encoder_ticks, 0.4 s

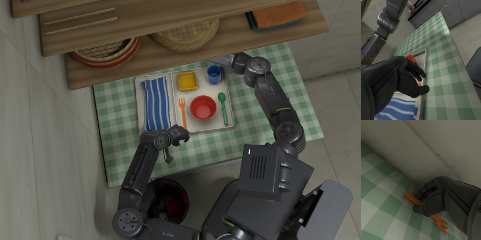R joints 70 46 -69 60 39 -70 67, 664 -448 794, 2 -2 -100, 66 -75 3, 14, tips 12 26 105, 20 54 105, 5 53 105, -8 34 56, -18 33 51. L joints 98 24 -102 101 123 -51 -46, 417 -54 877, -1 -2 -100, 33 94 -3, 17, tips 13 -25 104, 20 -54 106, 5 -54 105, -8 -34 56, -18 -32 50. Torso joints 599. Base. Camera 103 282 2277, 24 -27 -93, -84 -54 -6
2840,2568,1261,2729,2496,1251,2815,14,12,26,105,20,54,105,5,53,105,-8,34,56,-18,33,51,3168,2324,893,3196,3449,1473,1528,17,13,-25,104,20,-54,106,5,-54,105,-8,-34,56,-18,-32,50,599,0,0,2048

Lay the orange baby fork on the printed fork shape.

2840,2568,1260,2729,2496,1251,2815,0,13,39,101,19,47,104,5,45,103,-8,34,53,-17,33,49,3168,2324,893,3196,3449,1473,1528,17,13,-24,104,20,-54,106,5,-54,105,-9,-34,55,-18,-32,50,599,0,0,2048
